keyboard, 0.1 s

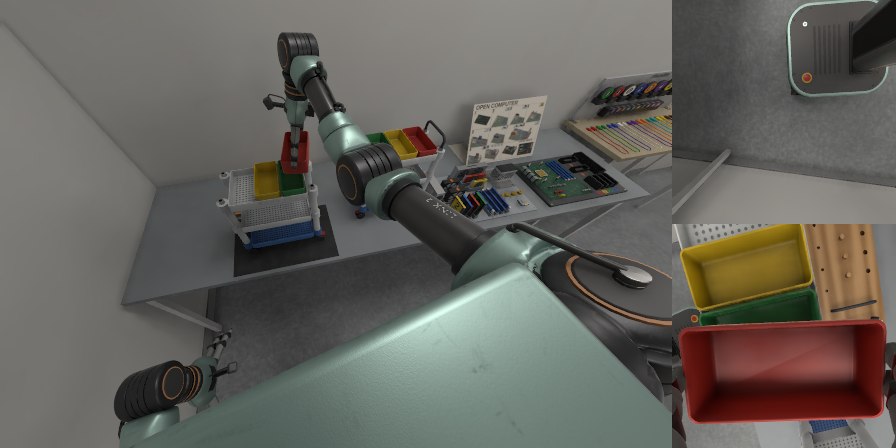R -120 416 572, -17 99 -1, -5 1 100, 126, tips 0 -82 141, 12 81 143, -12 82 143. L -269 691 9, 14 99 9, 29 5 -96, 126, tips 0 102 126, 12 -102 129, -12 -101 130. Base. Head -23 55. Camera 828, 0 82 57, 100 0 0

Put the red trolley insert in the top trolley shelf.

R> a9 r2 s5
